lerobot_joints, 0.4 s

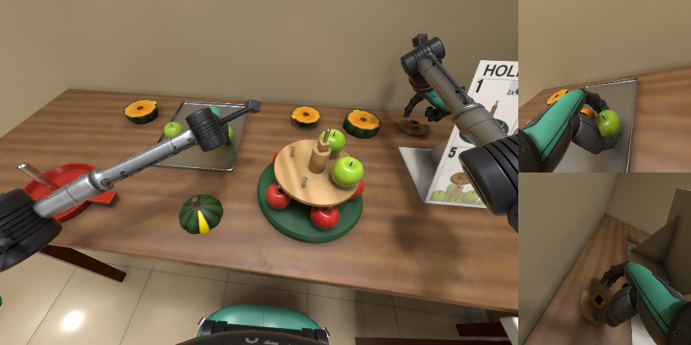R joints 77 22 -42 33 5 -88 105, 690 -445 54, 25 -8 -96, -17 -98 4, 50, tips 15 14 125, 23 79 125, 7 79 125, -10 40 66, -21 39 59. L joints 53 40 -59 111 7 -83 92, 582 143 41, 36 -11 -93, -83 -50 -26, 46, tips 15 -16 124, 24 -77 125, 6 -78 125, -10 -40 58, -21 -40 53. Torso joints 246. Base. Head 4 44. Camera 134 6 432, 62 5 -78, 7 -100 -1
{"right_j1.pos": 77.3, "right_j2.pos": 21.6, "right_j3.pos": -41.5, "right_j4.pos": 32.8, "right_j5.pos": 4.5, "right_j6.pos": -88.4, "right_j7.pos": 105.0, "right_grip.pos": 52, "right_thumb_x.pos": 15.3, "right_thumb_y.pos": 13.8, "right_thumb_z.pos": 124.6, "right_index_x.pos": 23.4, "right_index_y.pos": 79.5, "right_index_z.pos": 125.5, "right_middle_x.pos": 6.7, "right_middle_y.pos": 78.9, "right_middle_z.pos": 125.4, "right_ring_x.pos": -10.0, "right_ring_y.pos": 40.3, "right_ring_z.pos": 65.8, "right_little_x.pos": -21.3, "right_little_y.pos": 39.2, "right_little_z.pos": 59.5, "left_j1.pos": 53.2, "left_j2.pos": 40.0, "left_j3.pos": -59.4, "left_j4.pos": 110.6, "left_j5.pos": 7.4, "left_j6.pos": -83.3, "left_j7.pos": 91.8, "left_grip.pos": 48, "left_thumb_x.pos": 15.2, "left_thumb_y.pos": -16.0, "left_thumb_z.pos": 124.4, "left_index_x.pos": 23.5, "left_index_y.pos": -76.9, "left_index_z.pos": 125.4, "left_middle_x.pos": 6.2, "left_middle_y.pos": -77.7, "left_middle_z.pos": 125.5, "left_ring_x.pos": -9.8, "left_ring_y.pos": -40.3, "left_ring_z.pos": 58.4, "left_little_x.pos": -21.3, "left_little_y.pos": -39.7, "left_little_z.pos": 53.2, "t1.pos": 246.1, "forward.pos": 0.0, "left.pos": 0.0, "turn_left.pos": 0.0, "pan.pos": 3.9, "tilt.pos": 44.4}

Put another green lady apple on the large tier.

{"right_j1.pos": 77.2, "right_j2.pos": 21.6, "right_j3.pos": -41.5, "right_j4.pos": 32.8, "right_j5.pos": 4.5, "right_j6.pos": -88.4, "right_j7.pos": 105.0, "right_grip.pos": 53, "right_thumb_x.pos": 15.3, "right_thumb_y.pos": 13.8, "right_thumb_z.pos": 124.6, "right_index_x.pos": 23.4, "right_index_y.pos": 79.6, "right_index_z.pos": 125.5, "right_middle_x.pos": 6.7, "right_middle_y.pos": 78.9, "right_middle_z.pos": 125.4, "right_ring_x.pos": -10.1, "right_ring_y.pos": 40.1, "right_ring_z.pos": 65.0, "right_little_x.pos": -21.0, "right_little_y.pos": 39.3, "right_little_z.pos": 59.5, "left_j1.pos": 57.2, "left_j2.pos": 39.6, "left_j3.pos": -58.8, "left_j4.pos": 116.5, "left_j5.pos": 12.2, "left_j6.pos": -87.8, "left_j7.pos": 88.5, "left_grip.pos": 33, "left_thumb_x.pos": 16.2, "left_thumb_y.pos": -30.9, "left_thumb_z.pos": 122.3, "left_index_x.pos": 22.8, "left_index_y.pos": -70.4, "left_index_z.pos": 124.4, "left_middle_x.pos": 6.2, "left_middle_y.pos": -70.4, "left_middle_z.pos": 124.0, "left_ring_x.pos": -9.9, "left_ring_y.pos": -41.2, "left_ring_z.pos": 57.0, "left_little_x.pos": -21.3, "left_little_y.pos": -40.9, "left_little_z.pos": 51.5, "t1.pos": 246.5, "forward.pos": -0.1, "left.pos": 0.0, "turn_left.pos": 0.0, "pan.pos": 3.9, "tilt.pos": 44.3}
